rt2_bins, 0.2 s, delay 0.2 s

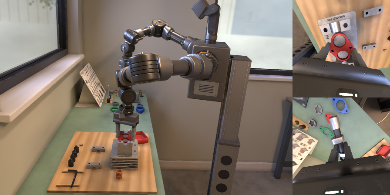R 571 -203 1126, 0 0 -100, -90 43 0, 18. L 387 393 992, 0 0 -100, 99 -16 0, 66. Base. Camera 80 1431 1533, 20 -93 -30, -97 -22 6

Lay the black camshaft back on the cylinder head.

0 128 128 128 128 128 128 237 128 128 125 128 128 128 129 128 128 128
